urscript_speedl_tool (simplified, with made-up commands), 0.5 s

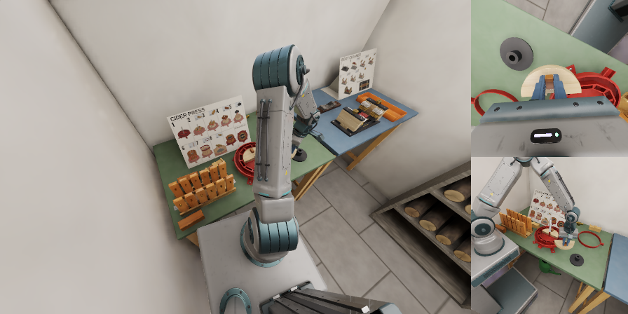R 298 632 525, 0 100 0, -56 1 -83, 15. Base. Camera 764, 0 80 60, 100 0 0

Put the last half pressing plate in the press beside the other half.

speedl(in_tool([-0.132, 0.225, -0.016, -0.01, -0.01, 0.84]), a=5)
rq_move(254)
set_base([0.000, 0.000, 0.000])
